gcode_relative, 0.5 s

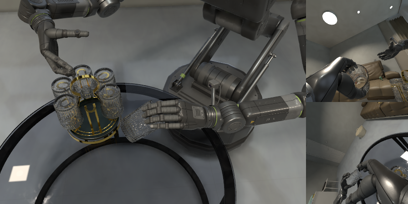R 633 -146 379, -39 92 -3, 86 35 -37, 95, tips 15 -8 124, 21 102 126, 4 102 125, -12 103 122, -27 98 106. L 595 90 260, 59 -73 -35, -48 3 -88, 70, tips 15 -7 125, 21 -92 126, 3 -92 125, -12 -88 122, -27 -89 109. Camera 931 373 835, -49 -42 -76, -65 76 0

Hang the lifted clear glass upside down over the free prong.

T1 G91 G1 X-0.8 Y10.5 Z0.7 A3.7 B-0.5 C11.6 S94.9
T2 G91 G1 X-25.7 Y-74.5 Z54.4 A-4.5 B-18.9 C-6.5 S55.0
